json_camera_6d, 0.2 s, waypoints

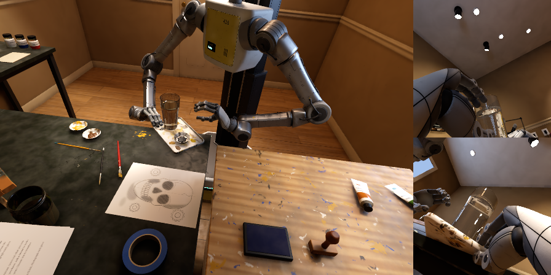R -224 -58 1000, 57 71 -41, 22 -62 -75, 0, tips 17 42 134, 25 57 135, 5 58 136, -11 65 131. L -37 -117 976, -99 -3 16, 10 66 74, 48, tips 13 -19 134, 25 -83 136, 7 -83 136, -11 -83 131. Camera 609, 8 -77 -63
{"right": {"position": [-0.224, -0.058, 1.000], "rotation": [0.791, -0.336, 0.511, 0.223, -0.619, -0.753], "gripper": 0.000, "thumb": [0.017, 0.042, 0.134], "index": [0.025, 0.057, 0.135], "middle": [0.005, 0.058, 0.136], "ring": [-0.011, 0.065, 0.131]}, "left": {"position": [-0.037, -0.117, 0.976], "rotation": [0.124, -0.749, 0.651, 0.099, 0.662, 0.743], "gripper": 0.048, "thumb": [0.013, -0.019, 0.134], "index": [0.025, -0.083, 0.136], "middle": [0.007, -0.083, 0.136], "ring": [-0.011, -0.083, 0.131]}}

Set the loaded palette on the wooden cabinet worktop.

{"right": {"position": [-0.224, -0.058, 1.001], "rotation": [0.794, -0.340, 0.505, 0.222, -0.611, -0.760], "gripper": 0.000, "thumb": [0.009, 0.067, 0.123], "index": [0.022, 0.044, 0.130], "middle": [0.005, 0.050, 0.133], "ring": [-0.011, 0.061, 0.130]}, "left": {"position": [-0.031, -0.114, 0.992], "rotation": [-0.158, -0.748, 0.645, -0.018, 0.655, 0.756], "gripper": 0.047, "thumb": [0.013, -0.018, 0.135], "index": [0.025, -0.082, 0.136], "middle": [0.007, -0.083, 0.136], "ring": [-0.011, -0.084, 0.131]}}
